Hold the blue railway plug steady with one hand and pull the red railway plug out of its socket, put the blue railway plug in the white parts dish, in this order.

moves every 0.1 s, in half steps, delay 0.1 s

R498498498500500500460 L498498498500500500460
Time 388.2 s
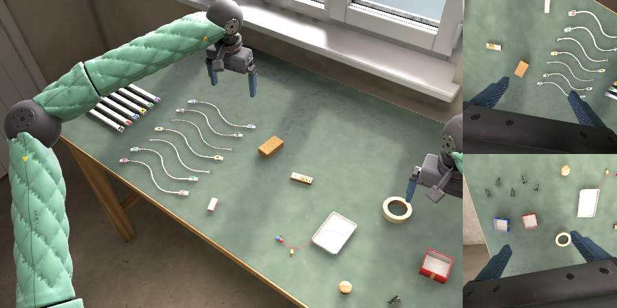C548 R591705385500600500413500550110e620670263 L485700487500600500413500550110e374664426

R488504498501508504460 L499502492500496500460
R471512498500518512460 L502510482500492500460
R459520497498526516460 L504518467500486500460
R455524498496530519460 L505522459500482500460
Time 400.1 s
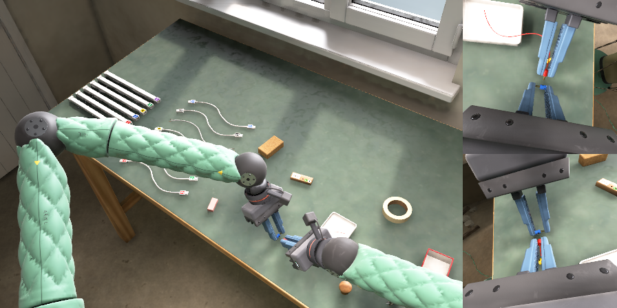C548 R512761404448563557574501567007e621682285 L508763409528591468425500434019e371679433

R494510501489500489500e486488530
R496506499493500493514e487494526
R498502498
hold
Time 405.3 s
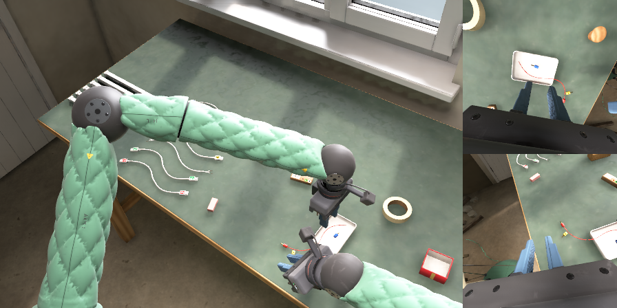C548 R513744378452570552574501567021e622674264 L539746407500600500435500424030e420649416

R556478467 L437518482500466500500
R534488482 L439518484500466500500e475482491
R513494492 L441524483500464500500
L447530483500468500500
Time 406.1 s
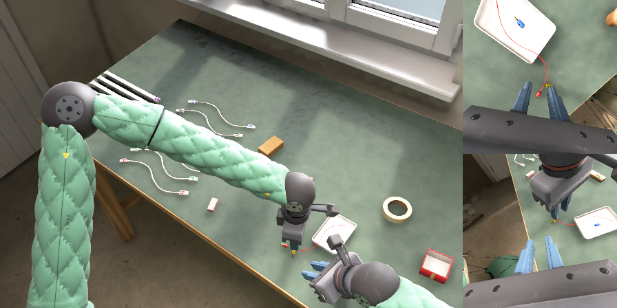C548 R524741372452571552574501567021e627684245 L519760401500600500472500404030e408642412

R498498498 L496510499e517508504
hold
hold
L498498500
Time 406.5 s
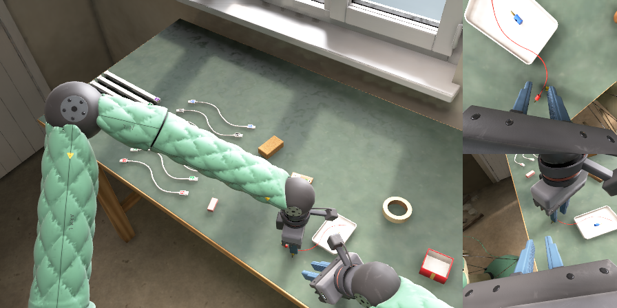C548 R524741372452571552574501567021e627684245 L519762401500600500473500404030e410643413

hold
hold
R500496500 L500498498
R502496500
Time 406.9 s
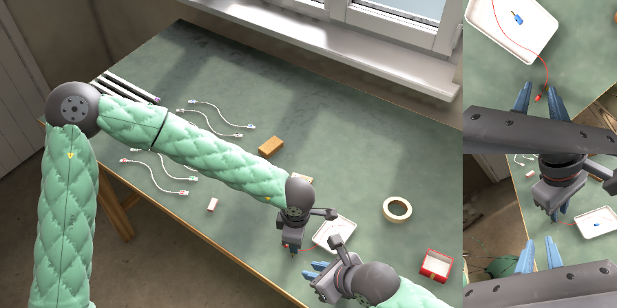C548 R524741372452571552574501567021e627684245 L519763401500600500473500404030e410643413

R500498498
hold
hold
L498500500
L498504500
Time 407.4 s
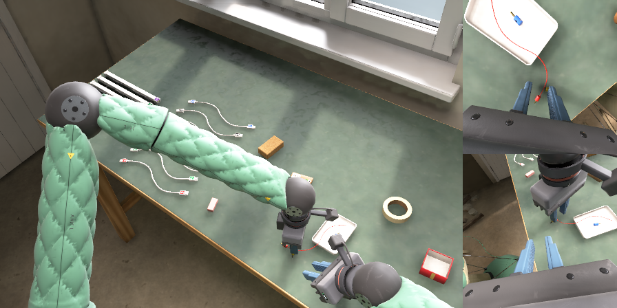C548 R524741372452571552574501567021e627684245 L519763401500600500473500404030e410643413

L498506498
hold
L494500501
L492500501
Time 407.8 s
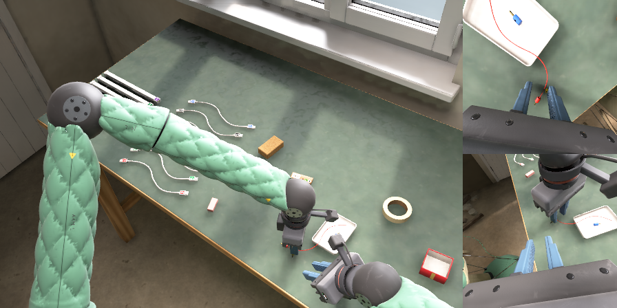C548 R524741372452571552574501567021e627684245 L519764401500600500473500404029e411643413

L490498501
L492498501
L492500501
L492500501
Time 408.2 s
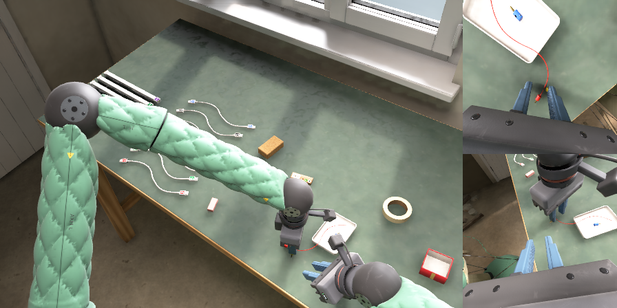C548 R524741372452571552574501567021e627684245 L518764401500600500473500404030e409643413

hold
hold
hold
L498494498
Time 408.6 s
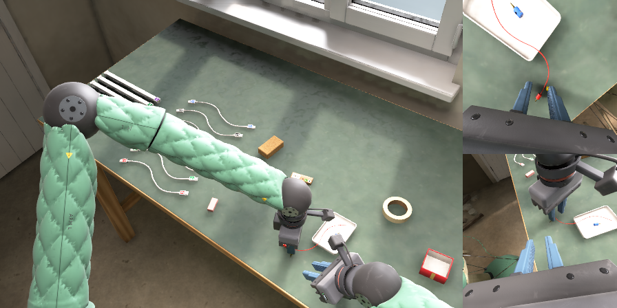C548 R524741372452571552574501567021e627684245 L517764401500600500473500404030e409644413

L498484498
L498460498
L498436500e487488490
L498422500e482482486
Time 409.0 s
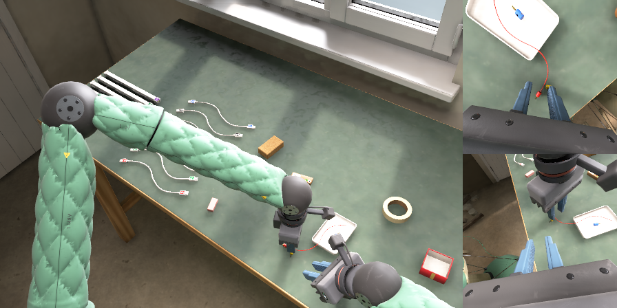C548 R525741372452571552574501567021e627684245 L517760401500600500473500404030e407642413

L498422498e485486490
L498436498e489492493
L498456500e496496497
L498476500
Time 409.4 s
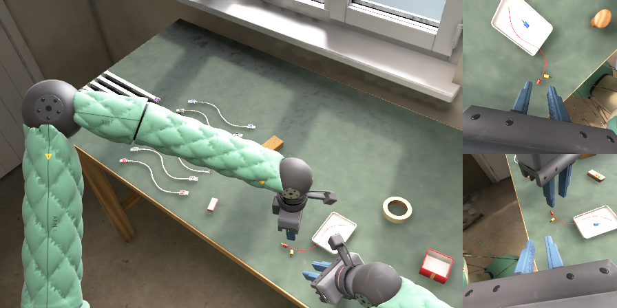C548 R524741372452571552574501567021e627684245 L517745401501600500473500404030e401638409

L498490498
hold
hold
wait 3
L496498499
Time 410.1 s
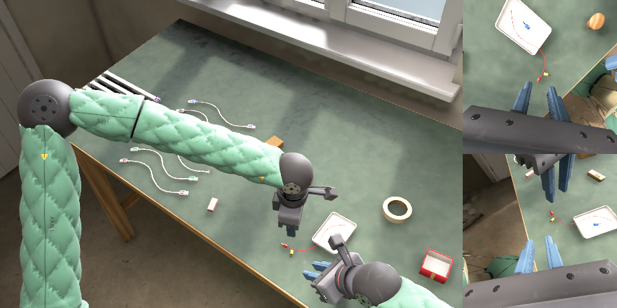C548 R524741372452571552574501567021e627684245 L517742401500600500473500404030e400637408

hold
hold
hold
hold
hold
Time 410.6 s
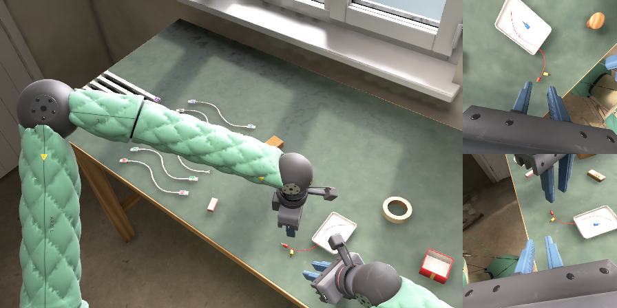C548 R524741372452571552574501567021e627684245 L517742401500600500473500404030e400637408

hold
hold
hold
hold
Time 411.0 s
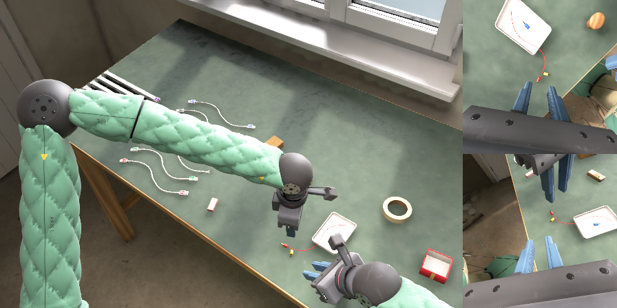C548 R524741372452571552574501567021e627684245 L517742401500600500473500404030e400637408

done
